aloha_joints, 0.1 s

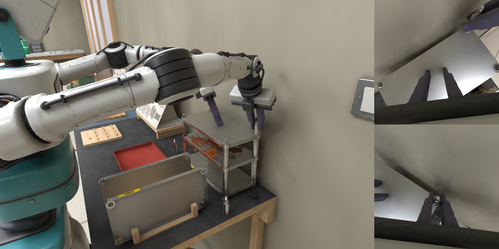R joints 105 17 -116 50 114 -54 2, 727 -129 262, 44 23 -87, 45 -89 0, 18. L joints 104 4 -109 53 104 -66 24, 658 14 249, 32 -14 -94, -39 -92 0, 34. Torso joints 385. Base. Camera 192 -679 582, 39 84 -38, 89 -44 -5
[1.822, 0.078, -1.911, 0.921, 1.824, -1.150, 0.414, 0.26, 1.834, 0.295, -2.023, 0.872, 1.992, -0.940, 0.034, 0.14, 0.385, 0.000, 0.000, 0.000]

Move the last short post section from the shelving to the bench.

[1.795, 0.066, -1.918, 0.899, 1.822, -1.138, 0.403, 0.26, 1.845, 0.283, -2.002, 0.835, 2.001, -0.980, 0.013, 0.00, 0.384, 0.000, 0.000, 0.000]
